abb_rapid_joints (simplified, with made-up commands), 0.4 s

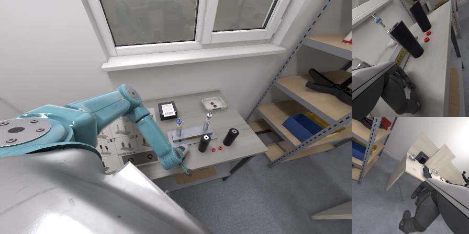R joints 94 58 -89 107 -126 104 -70, 503 -379 281, 0 0 -100, 41 -91 0, 22, tips 16 21 106, 17 72 108, 6 44 74. L joints 71 35 -127 114 7 -76 125, 368 175 -4, 0 0 -100, -99 -17 0, 14, tips 17 -25 106, 18 -65 108, 7 -44 74. Torso joints 335. Base. Head 36 48. Camera 122 46 639, 54 39 -74, 59 -81 0
T_ROB_R: MoveAbsJ [93.7,57.9,-88.7,106.8,-125.7,104.4,-69.6], v10, fine, tool0;
T_ROB_R: g_MoveTo 22.0;
T_ROB_R: Set_thumb [16.3,20.9,106.3];
T_ROB_R: Set_index [16.8,72.4,107.8];
T_ROB_R: Set_middle [6.4,43.6,74.2];
T_ROB_L: MoveAbsJ [70.5,35.3,-127.0,114.1,6.6,-75.7,124.9], v10, fine, tool0;
T_ROB_L: g_MoveTo 14.4;
T_ROB_L: Set_thumb [17.1,-24.9,106.4];
T_ROB_L: Set_index [17.8,-64.6,107.5];
T_ROB_L: Set_middle [6.6,-43.8,73.7];
Set_torso [335.1];
Set_base [0.0,0.0,0.0];
Set_head [35.9,47.9];

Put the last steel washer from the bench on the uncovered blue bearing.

T_ROB_R: Set_thumb [16.2,20.9,106.3];
T_ROB_R: Set_index [16.9,72.5,107.7];
T_ROB_R: Set_middle [6.4,43.6,74.3];
T_ROB_L: MoveAbsJ [70.5,35.4,-127.0,114.2,6.6,-75.6,124.9], v10, fine, tool0;
T_ROB_L: g_MoveTo 8.7;
T_ROB_L: Set_thumb [17.3,-27.2,105.5];
T_ROB_L: Set_index [17.8,-61.0,107.7];
T_ROB_L: Set_middle [6.6,-43.4,72.9];
Set_base [0.1,0.0,0.0];
Set_head [35.8,47.9];
